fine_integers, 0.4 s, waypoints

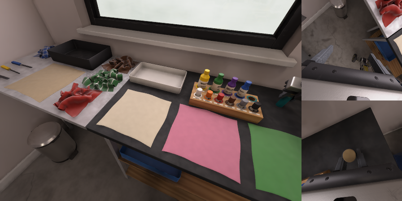R 435 -677 54, 38 -32 -87, -65 -76 0, 28. L 294 441 208, 25 5 -97, 17 -99 0, 110. Base. Head -8 45. Camera 121 -11 438, 70 -10 -71, -14 -99 0
43517,-67708,5402,26953,-10037,7205,2780,29414,44079,20776,-30795,-2641,-4044,11000,0,0,0,-1385,7856

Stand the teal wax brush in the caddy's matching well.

43517,-67708,5602,26957,-10037,7153,2215,29363,44068,20807,-30772,-2721,-4064,11000,7,-1,-5,-1382,7855
